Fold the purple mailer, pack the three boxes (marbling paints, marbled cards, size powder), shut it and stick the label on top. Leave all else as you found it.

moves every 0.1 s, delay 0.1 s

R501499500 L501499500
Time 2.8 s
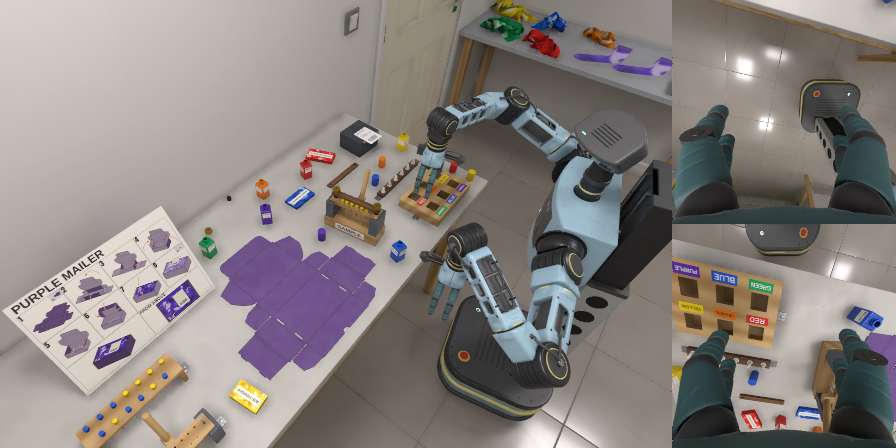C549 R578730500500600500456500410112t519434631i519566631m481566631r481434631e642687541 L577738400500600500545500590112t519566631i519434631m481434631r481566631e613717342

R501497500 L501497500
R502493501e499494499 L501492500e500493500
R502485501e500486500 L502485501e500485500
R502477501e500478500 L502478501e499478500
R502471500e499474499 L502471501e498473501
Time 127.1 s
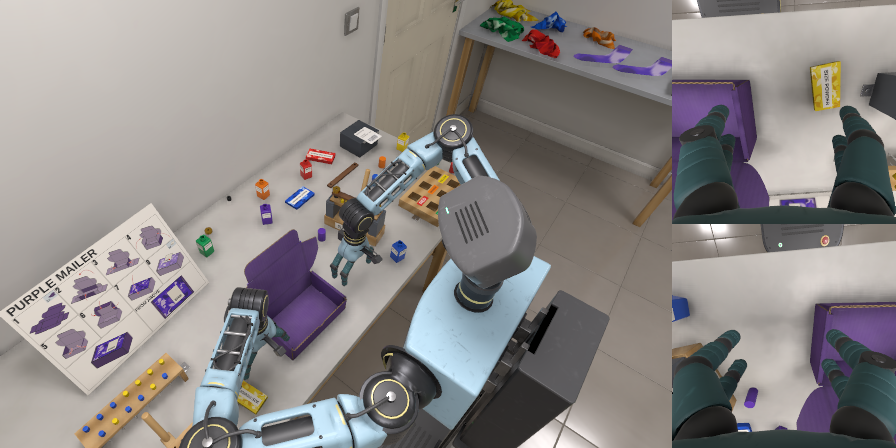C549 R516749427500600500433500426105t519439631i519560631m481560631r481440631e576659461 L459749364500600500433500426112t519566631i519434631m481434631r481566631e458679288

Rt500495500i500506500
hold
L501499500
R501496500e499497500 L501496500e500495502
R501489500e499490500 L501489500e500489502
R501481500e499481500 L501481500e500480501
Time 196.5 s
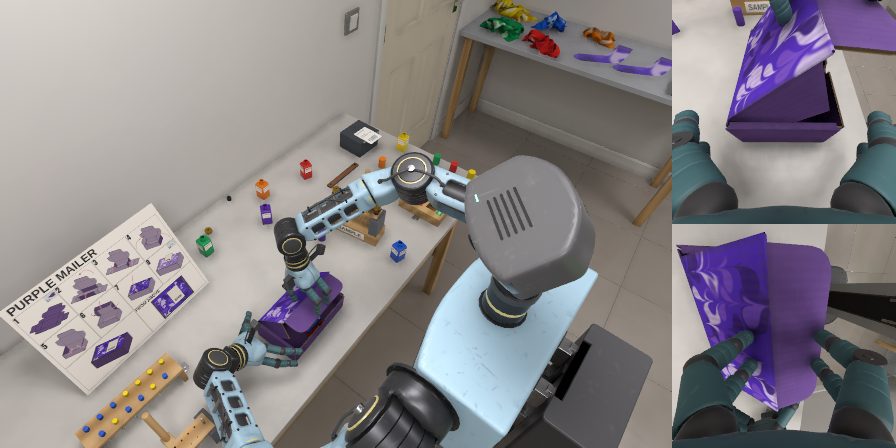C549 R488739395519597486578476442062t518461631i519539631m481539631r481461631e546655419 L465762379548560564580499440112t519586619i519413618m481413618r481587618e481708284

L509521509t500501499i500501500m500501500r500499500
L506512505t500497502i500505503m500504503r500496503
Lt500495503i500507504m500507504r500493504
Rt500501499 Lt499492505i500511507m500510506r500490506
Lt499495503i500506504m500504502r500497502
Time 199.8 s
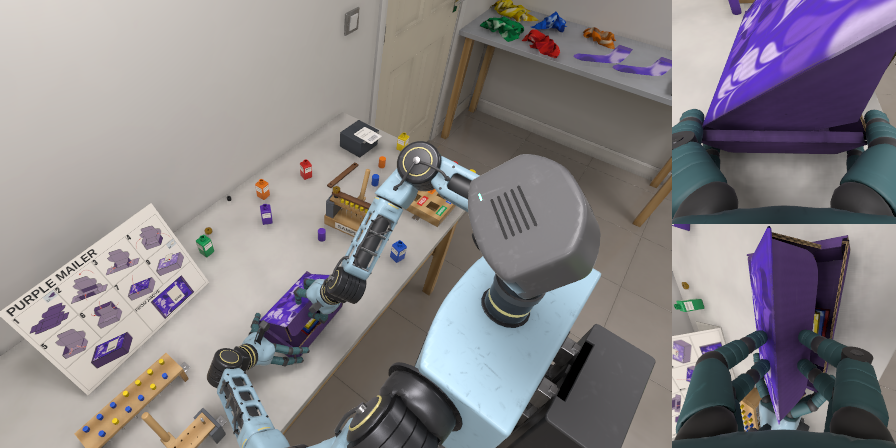C549 R488746396459586531569551449031t518475630i519523630m481523630r481476630e549649422 L467768382547560565581500441112t519585619i519415620m481420623r481579624e483709288

R503511500506500508500e501521501
R503512499507501509500e501526500
R504512498507501509500e500526498
R504512498506501508500e501523499
R504511498504500506500e502522499
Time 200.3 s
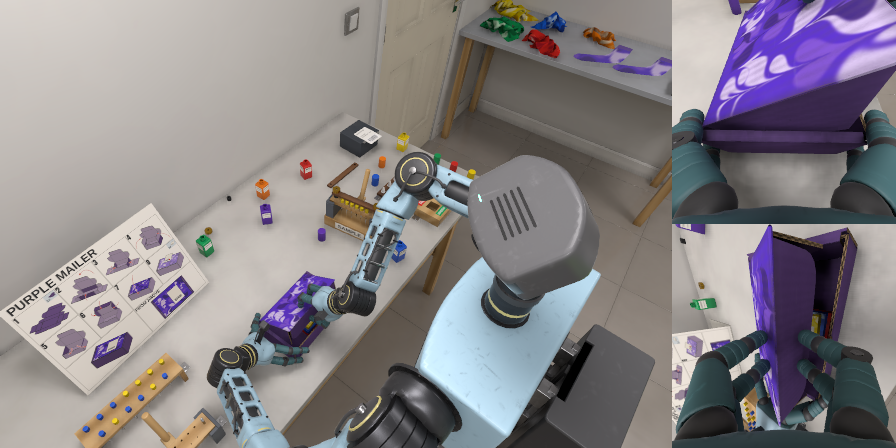C549 R489750395449577538562563454031t518475630i519522630m481523630r481477630e549658422 L467768382547560565581500441112t520585619i519415620m481420623r481579624e483709288

R504509499501500501500m500499500e504515502
R505505499490500484500r500501500e507498508
R506502499479501468500t500499500i500501500m500501500r500499500e508488510
R505501498473501463500t500499500i500501500m500501500e506488508
R503502497473500467500
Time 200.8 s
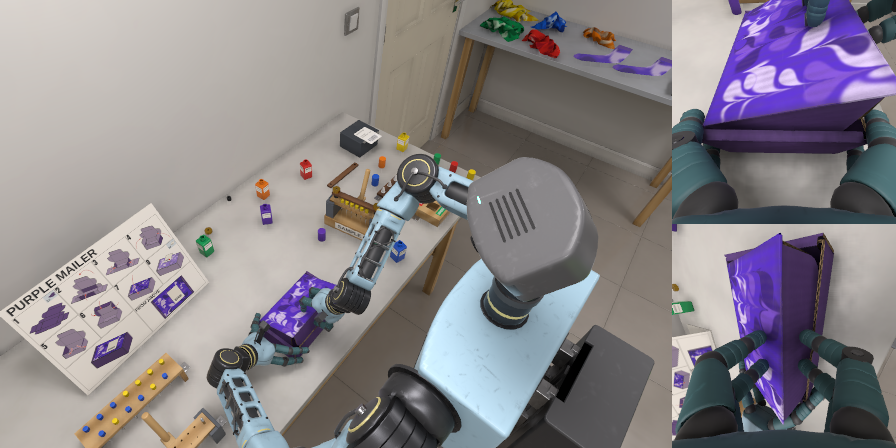C549 R492753393471593525575538445034t518474630i519524630m481524630r481474630e552658425 L467768382547560565581500441112t520585619i519416620m481420623r481579624e483709287

R503507497478500474500
R503510497483500481500
R503512497489500486500
R503512497493500491500
R502510498496500495500r500502500 L502502500i500503502m500503501r500499500
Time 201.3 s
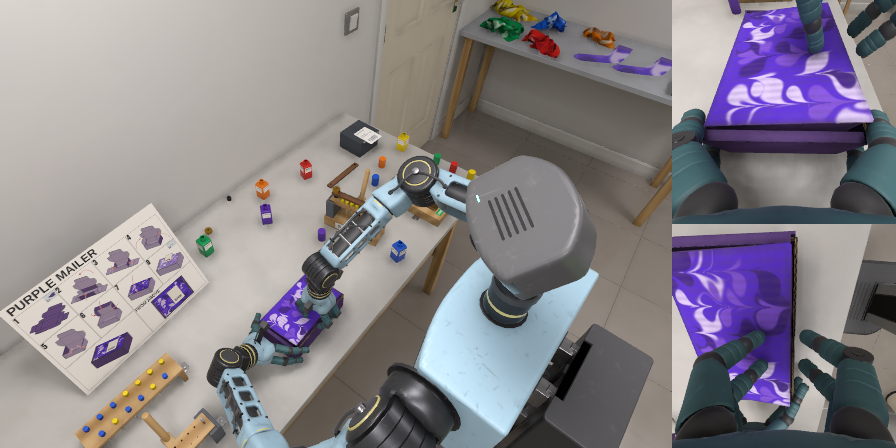C549 R493757392498600502580503440035t518473630i519524630m481524630r481474630e551663424 L467768382547560564581500441112t520585619i519416620m481420624r481579624e483710287

R502509499r500503500
hold
Rt500502500
Rr500500499
Rr500499500
hold
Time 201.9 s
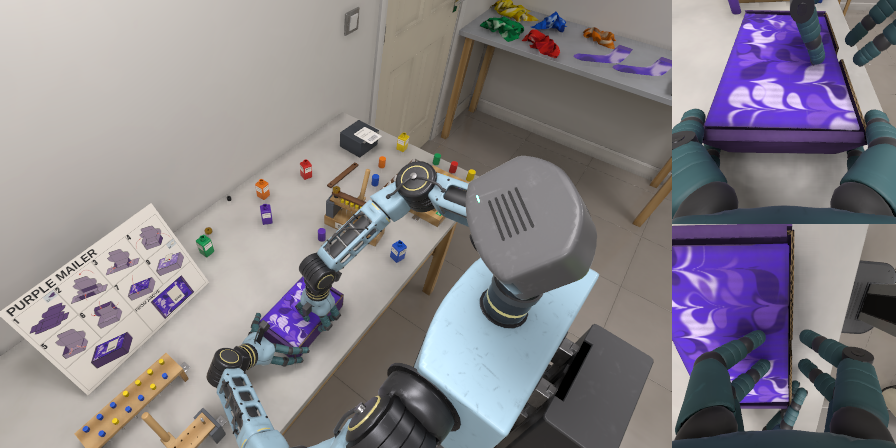C549 R493759392500600501580501440033t518474630i519524630m481524630r481475630e551664423 L467768382547560564581500441112t520585619i519416620m481421623r481579624e483710287

Rt500502499
Lt500499501i500501501m500501501
R502502500 Lt500499500i500499500m500499500
Rt500499500 Lt500503498i500497498m500498498r500502498
Lt500504497i500497498m500497497r500504497
R501501500t500499501 Lm500498498
hold
Lt500503498
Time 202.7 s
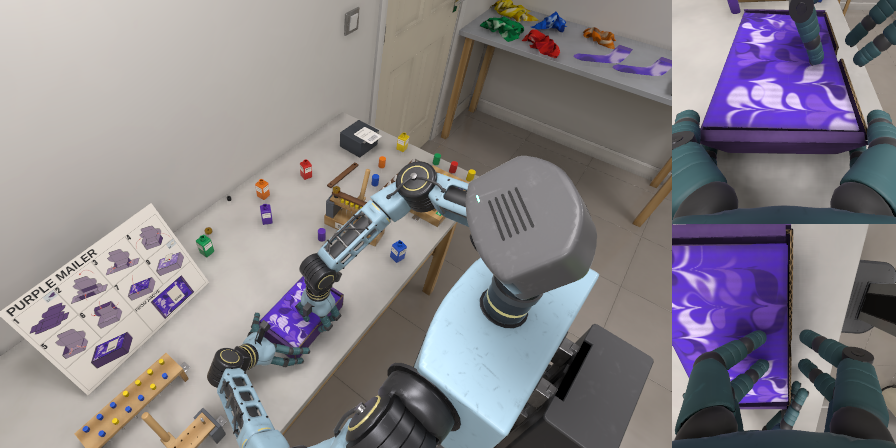C549 R493759392500600500580501440033t518474630i519524630m481524630r481475630e551665423 L468769382547560564581500441112t520587618i519411617m481418621r481582621e483710288

hold
R501498500 Lt499503498
R501492500
R501485500
R501479500t500499500i500502500m500502500r500499500 Li500501501
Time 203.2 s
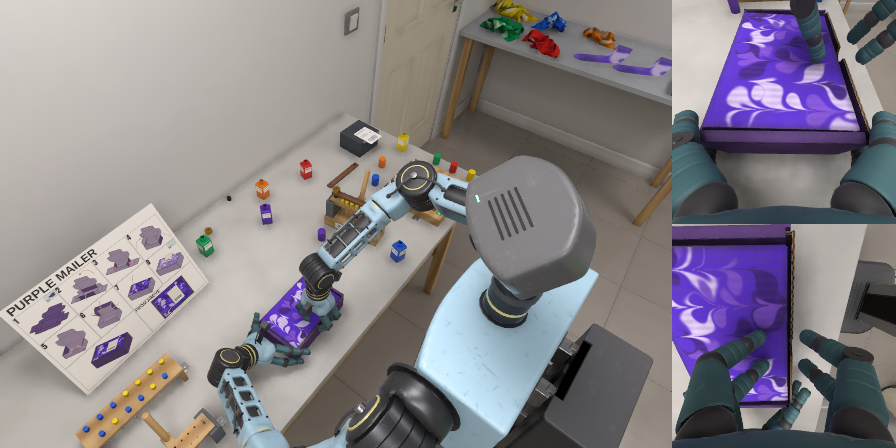C549 R493757392500600500580500440034t518474630i519524630m481524630r481475630e552663423 L468769382547560564581500441112t519591616i519411617m481418621r481582621e483710287

R501476500i500503501m500503501r500498501e501485504
R501475500i500503501
R501480500t500499501m500502501r500498501 Lt500499501
R501488500
Ri500501500
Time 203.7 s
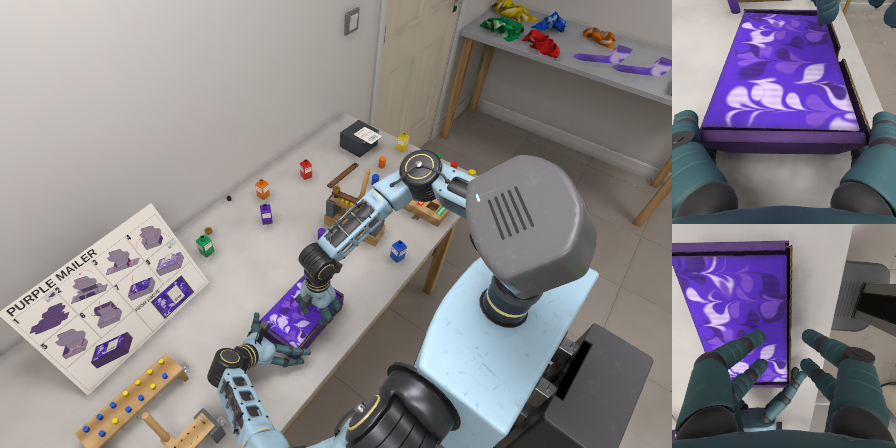C549 R493748392500600500580500440038t518472631i519527631m481527631r481473631e553658425 L468769382547560564581500441112t520591616i519411617m481418621r481582621e483710288

Lt500498501i500502502
Lt499499501i500501501m500503502r500498502
Lt499497503i500505504m500508505r500493504
Li500507505m500509505r500492505
Lt500496503r500493503
Li500505503m500505502
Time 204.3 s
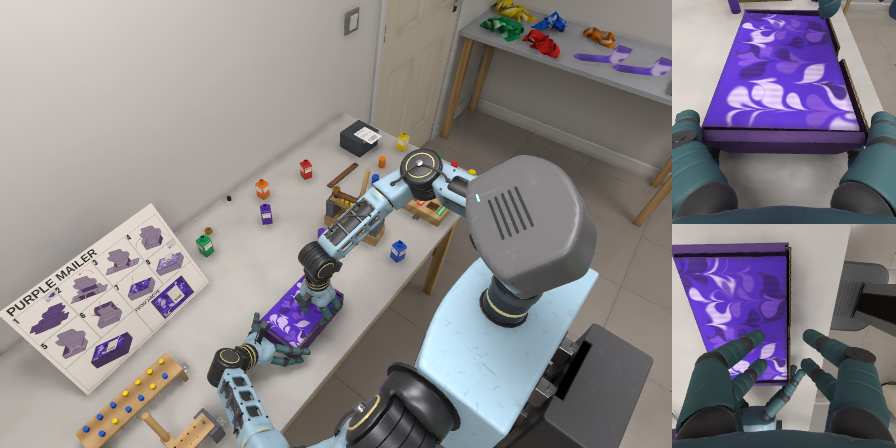C549 R493748392500600500580500440039t518472631i519527631m481527631r481473631e553658425 L468769382547560564581500441112t519590617i519413619m481422623r481578624e483709288

R500500501 Li500503502r500496502
Lr500496502
Lt499500501i500501501m500503502r500498502
Lt499501500i499500500m500502501r500499501
Lt499500499i500499499m500501500
Lt500497502i500503502m500505503r500495502
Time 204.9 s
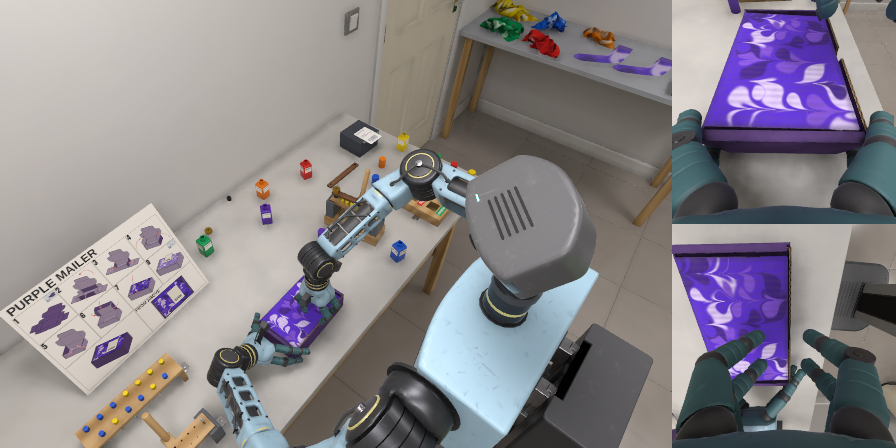C549 R493748392500600500580500440039t518472631i519527631m481527631r481473631e552658425 L468769382547560564581500441112t519590617i519413618m481422623r481578624e483709288

R505500503t500501500i500499500m500499500r500501500 L500497498i500504503
R524499516503503502500t500507498i500490498m500490498r500510498 L493478491
R546499532506506504500t500502500i500499500m500499500r500501500e535483530 L487456483
R563498542508508506500t500509498i500487497m500487497r500513497e548478536 L485437480t499497502i500505503m500507503r500495502e489493479
R569498546509509506500t500498501i500502501m500503501r500498501e558482535 L489434482t499497502i500505503m500502501r500498501e484483472
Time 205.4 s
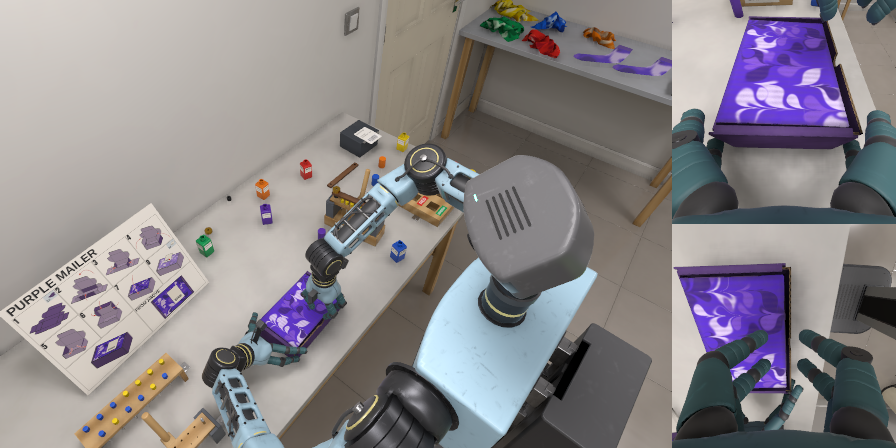C549 R502748399497600505577505437031t518476631i519523630m481523630r481477630e562653433 L464760379547561564581500441112t519587619i519416621m481426625r481574625e481708281

R571499547509509506500i500503501r500497501e568495533 L494451488t500496502i500506503m500502501r500498501
R570500548509509505500e580508529 L498474494t500498500i500499498m500489494r500511494e490489489
R569500548509509505500e589517521 Lt500503497i500499498m500491495r500509495
R570499548509509506500e598519510 Lt500500499i500496497m500491495r500509495
R562499542509508505500e586516500 Li500498499
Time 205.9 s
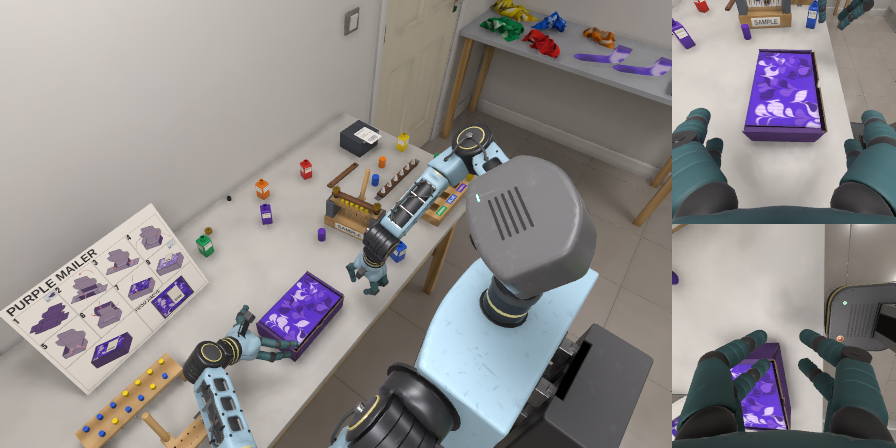C549 R531747419489598518568521429033t518475631i519524631m481525631r481476631e597655444 L462745375547561564581500441112t519585619i519419621m481420622r481580622e477704276

R541499527 Lt500499501
R520500512
hold
hold
hold
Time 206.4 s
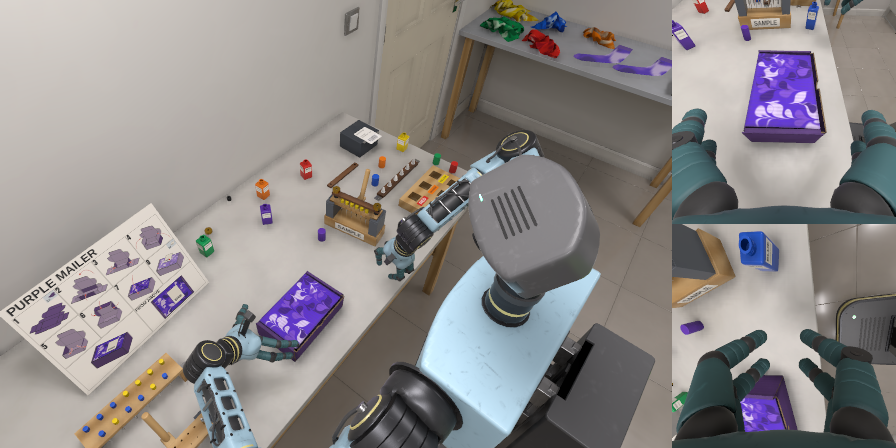C549 R544747428487596525563528427034t518475631i519525631m481525631r481475631e612658443 L462745375547560564581500441112t519583621i519417621m481417621r481582621e477704276

L501499499
hold
R511499506501501501500 L501499499
R526498516503504502500e538504491 L501499499500501500500
R544498529506506504500e560504481 L501499499
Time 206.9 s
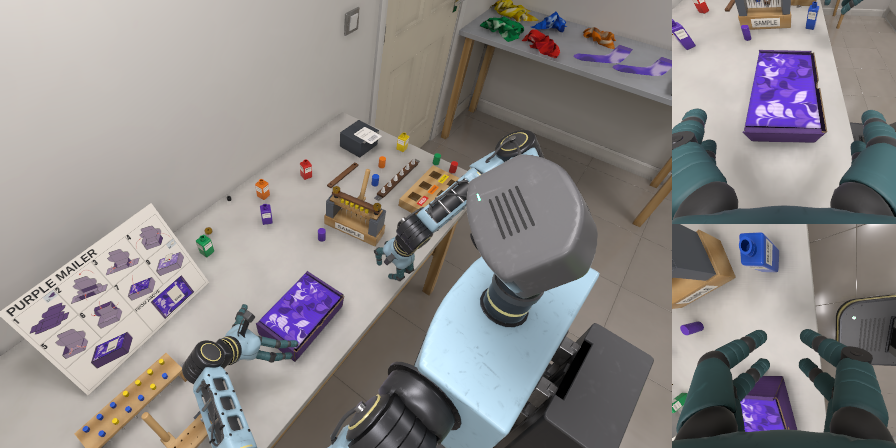C549 R545747429487596526562528427034t518475631i519525631m481525631r481475631e616658442 L462745375547560564581500441112t519583621i519417621m481417621r481582621e477704276

R558499539508508505500
R566499545509509506500
R569499546510509506500 L501499499
R569499547510509506500
R569499547510509506500
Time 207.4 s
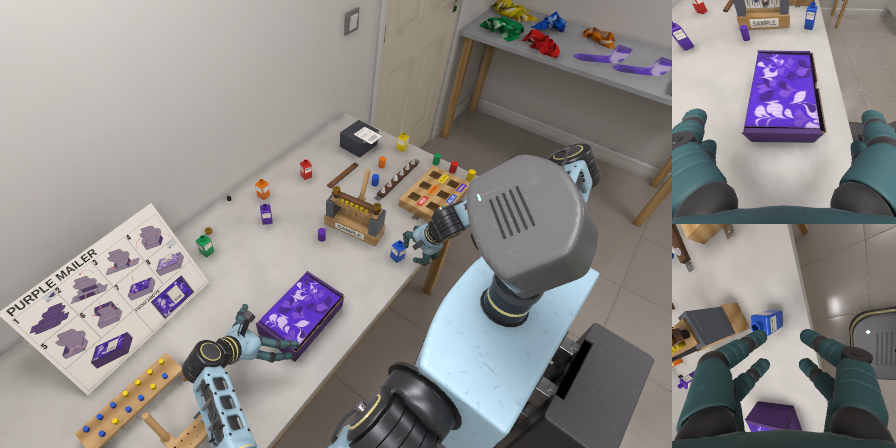C549 R567747445483592536552540424034t518475631i519525631m481525631r481475631e642657430 L462745375548560564580500440112t519583621i519417621m481417621r481582621e477704276

R569498547510509506500
R569498547510509506500
R569498547510509506500
R568499547510509506500e517493471
R568499547510510506500e514500474
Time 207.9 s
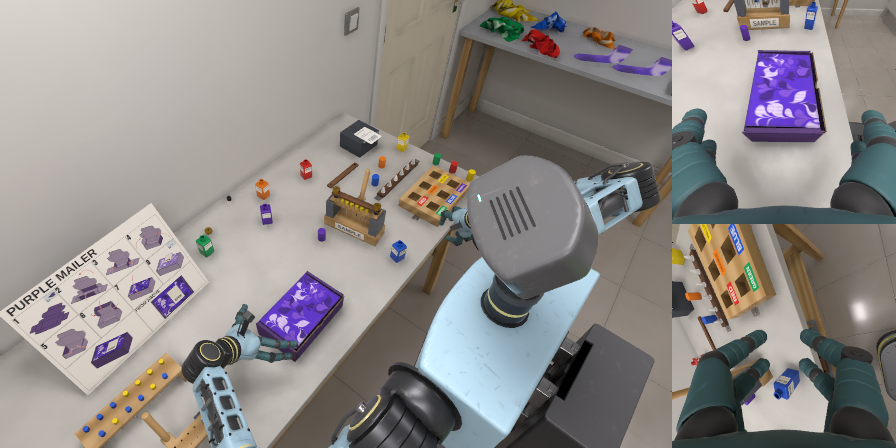C549 R600746468480583553536556425034t518475631i519525631m481525631r481475631e661651408 L462745375548560564580500440112t519583621i519417621m481417621r481582621e477704276

R568499547510510506500e511507480
R568499547510510506500e507509486
R568498547510509506500e504513491 Le499501500
R554498537508507504500e502514494
R532498521e501510497
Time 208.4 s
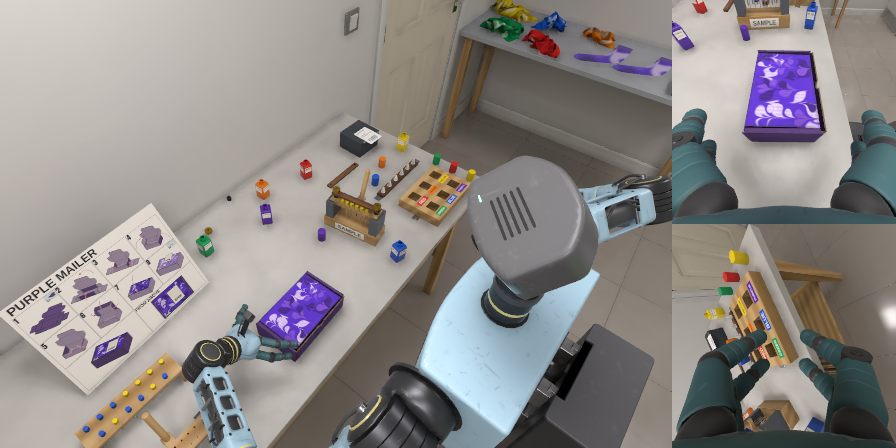C549 R629746489481573566520569430034t518475631i519525631m481525631r481475631e664654402 L462745375548561564580500440112t519583621i519417621m481417621r481582621e477704276

R512499507502502501500e500504500
Re500501500
hold
hold
hold
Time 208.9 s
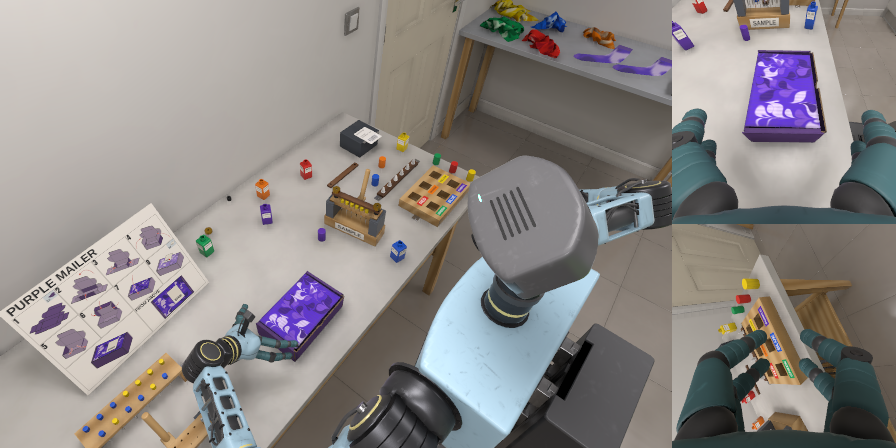C549 R634746492482571568518571431034t518475631i519525631m481525631r481475631e664655401 L462745375548560564580500440112t519583621i519417621m481417621r481582621e477704276

hold
R499499499
hold
R499498498
hold
hold
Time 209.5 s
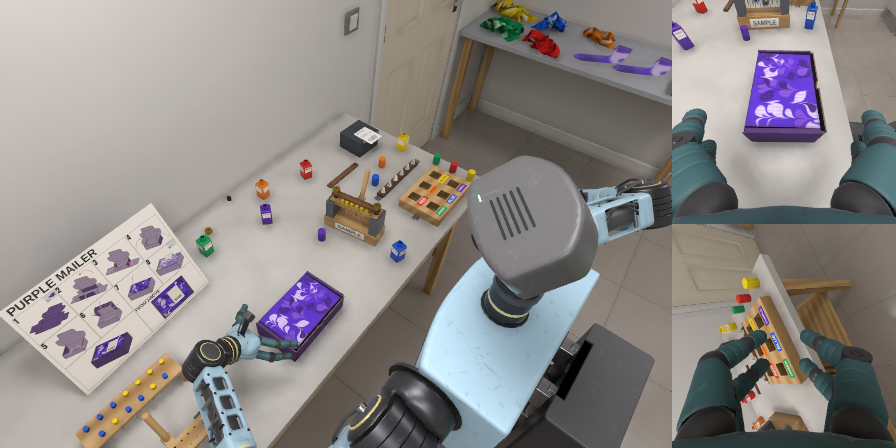C549 R634745492482571568518571431034t518475631i519525631m481525631r481475631e664655401 L462745375548560564580500440112t519583621i519417621m481417621r481582621e477704276

hold
hold
B501495505
B502487513
B504477521
B506469529
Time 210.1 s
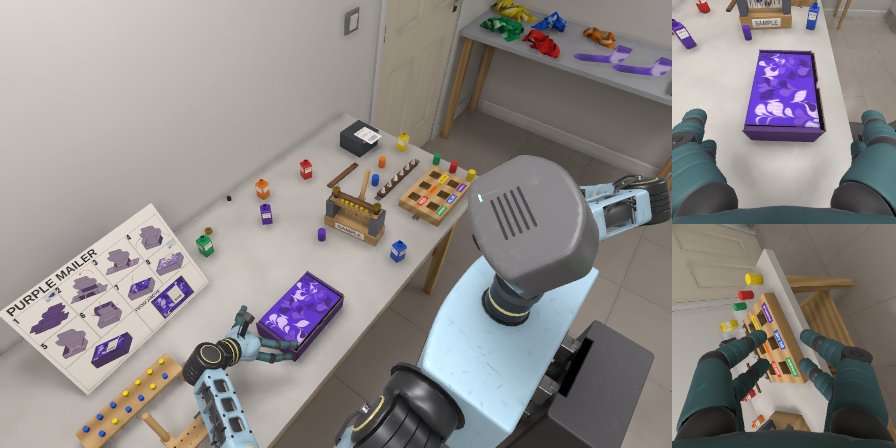C549 R630745497480571568520571432034t518475631i519525631m481525631r481475631e664655409 L462745375545560566582500443112t519583621i519417621m481417621r481582621e481704277

R502503503 B508461536
B509455543
B511450548
B512445552
B513442555
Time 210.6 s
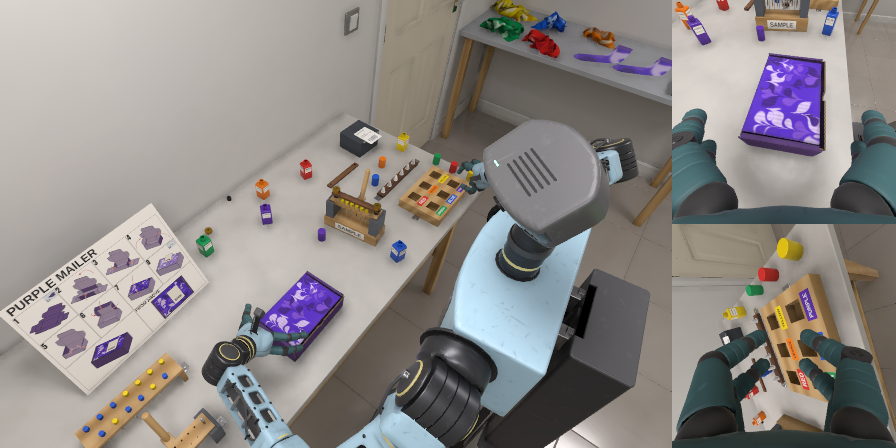C549 R612745528469571564531571436034t518475631i519525631m481525631r481475631e660655445 L467745379534560572590500457112t519583621i519417621m481417621r481582621e501704285

B513440557
B513440558
B513440557
B513443555
B512446551
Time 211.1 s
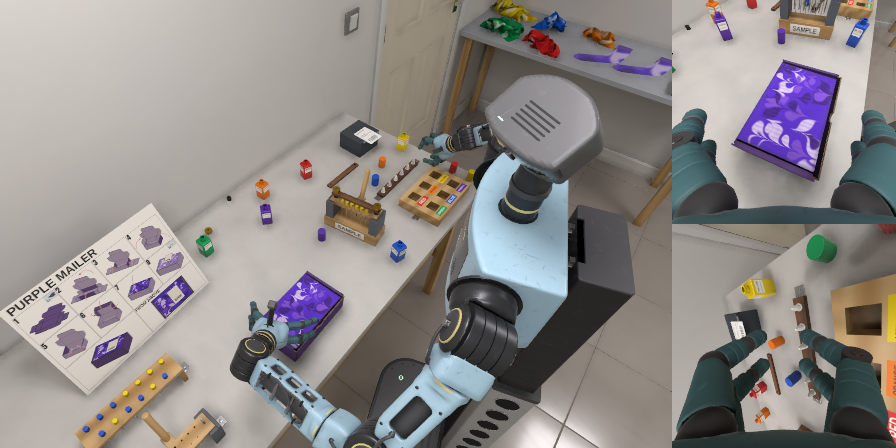C549 R582746561456571555544571444034t518475631i519525631m481525631r481475631e646655490 L472745385518561578597500478112t519583621i519417621m481417621r481582621e525704300

B510451547
B509457541
B507463535
B505471528
B504479520
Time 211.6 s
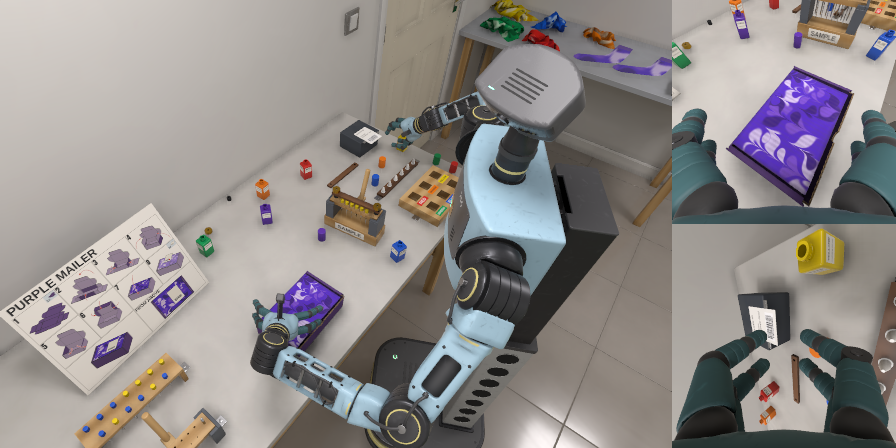C549 R557746580448571548551571451034t518475631i519525631m481525631r481475631e631655518 L474745390506561579600500492112t519583621i519417621m481417621r481582621e539704313

B502488511
hold
hold
hold
hold
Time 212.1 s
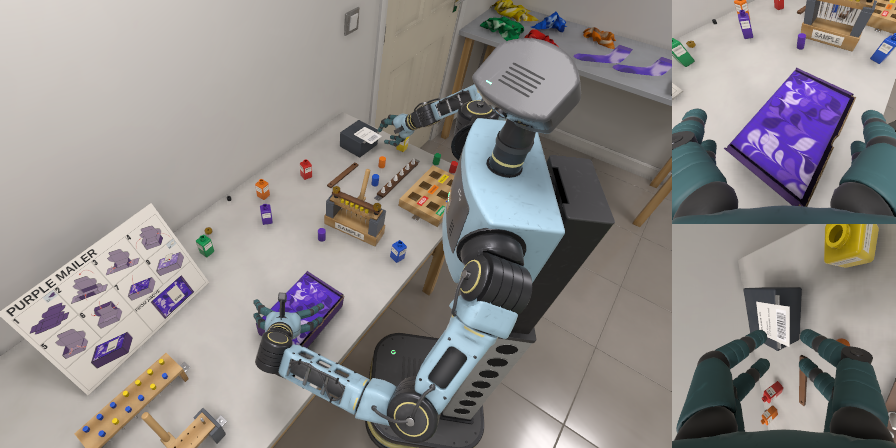C549 R554745581447571547552571453034t518475631i519525631m481525631r481475631e629655522 L474745389505560580600500494112t519583621i519417621m481417621r481582621e541704315

hold
hold
hold
hold
hold
